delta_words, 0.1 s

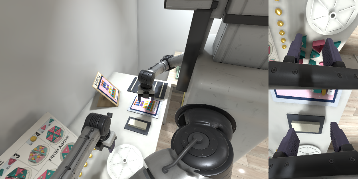R 51 600 570, 0 100 0, 100 0 -8, 67. L -147 579 270, 0 100 0, 94 0 -34, 44. Base. Camera 763, -2 67 74, 100 4 0

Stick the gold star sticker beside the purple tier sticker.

R right 0 tipaway 0 open 26 L right 0 B500500500
